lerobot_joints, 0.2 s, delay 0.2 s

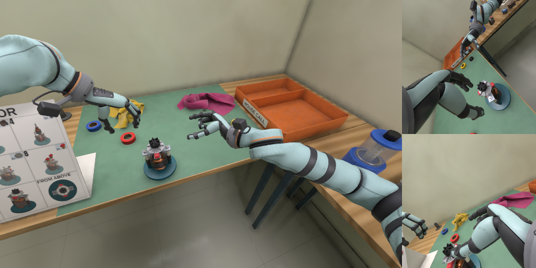R joints 52 53 -42 119 40 -38 130, 534 -24 198, 11 96 -26, 99 -11 0, 47, tips 12 -1 105, 12 80 105, 5 37 63. L joints 94 72 -68 100 132 -70 -1, 528 156 216, 0 0 -100, -39 92 0, 46, tips 13 -10 105, 21 -68 105, 6 -69 106. Torso joints 202. Base. Camera 175 -9 508, 72 -8 -69, -10 -100 2
{"right_j1.pos": 52.5, "right_j2.pos": 52.5, "right_j3.pos": -41.8, "right_j4.pos": 119.5, "right_j5.pos": 39.7, "right_j6.pos": -37.9, "right_j7.pos": 129.7, "right_grip.pos": 58, "right_thumb_x.pos": 12.4, "right_thumb_y.pos": -1.4, "right_thumb_z.pos": 104.6, "right_index_x.pos": 12.5, "right_index_y.pos": 79.7, "right_index_z.pos": 105.4, "right_middle_x.pos": 5.4, "right_middle_y.pos": 36.6, "right_middle_z.pos": 62.7, "left_j1.pos": 94.0, "left_j2.pos": 72.4, "left_j3.pos": -68.3, "left_j4.pos": 100.4, "left_j5.pos": 132.0, "left_j6.pos": -69.6, "left_j7.pos": -0.9, "left_grip.pos": 57, "left_thumb_x.pos": 12.6, "left_thumb_y.pos": -9.7, "left_thumb_z.pos": 104.8, "left_index_x.pos": 20.5, "left_index_y.pos": -68.1, "left_index_z.pos": 105.5, "left_middle_x.pos": 5.6, "left_middle_y.pos": -68.9, "left_middle_z.pos": 105.6, "t1.pos": 202.2, "forward.pos": 0.0, "left.pos": 0.0, "turn_left.pos": 0.0}

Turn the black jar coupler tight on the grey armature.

{"right_j1.pos": 54.2, "right_j2.pos": 56.7, "right_j3.pos": -40.9, "right_j4.pos": 121.0, "right_j5.pos": 44.2, "right_j6.pos": -37.3, "right_j7.pos": 129.5, "right_grip.pos": 58, "right_thumb_x.pos": 12.5, "right_thumb_y.pos": -1.0, "right_thumb_z.pos": 104.4, "right_index_x.pos": 12.4, "right_index_y.pos": 79.7, "right_index_z.pos": 105.4, "right_middle_x.pos": 5.7, "right_middle_y.pos": 36.6, "right_middle_z.pos": 63.2, "left_j1.pos": 97.0, "left_j2.pos": 81.1, "left_j3.pos": -70.1, "left_j4.pos": 107.2, "left_j5.pos": 126.0, "left_j6.pos": -67.6, "left_j7.pos": 15.5, "left_grip.pos": 57, "left_thumb_x.pos": 12.8, "left_thumb_y.pos": -9.8, "left_thumb_z.pos": 104.8, "left_index_x.pos": 20.4, "left_index_y.pos": -67.6, "left_index_z.pos": 105.7, "left_middle_x.pos": 5.1, "left_middle_y.pos": -69.2, "left_middle_z.pos": 105.6, "t1.pos": 202.1, "forward.pos": 0.0, "left.pos": -0.2, "turn_left.pos": 0.0}
